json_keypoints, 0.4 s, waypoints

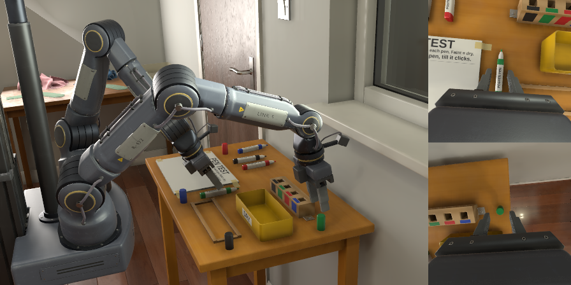R 619 -328 79, 20 1 -98, 1 -100 -1, 44. L 438 -31 42, 50 1 -87, 1 -100 0, 36. Base. Camera 86 -1306 645, 25 91 -34, 96 -29 -6
{"right": {"points": [595.8, -328.8, 196.2, 619.3, -296.2, 78.8, 619.7, -359.7, 78.4]}, "left": {"points": [378.8, -31.8, 146.6, 438.8, -58.4, 42.4, 438.1, -2.9, 42.6]}, "base": [0.0, 0.0, 0.000]}

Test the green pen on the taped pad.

{"right": {"points": [596.9, -329.1, 180.0, 621.3, -296.7, 62.7, 621.6, -360.2, 62.4]}, "left": {"points": [379.0, -31.9, 146.1, 439.0, -58.4, 41.9, 438.3, -2.9, 42.1]}, "base": [0.1, -0.3, 0.000]}
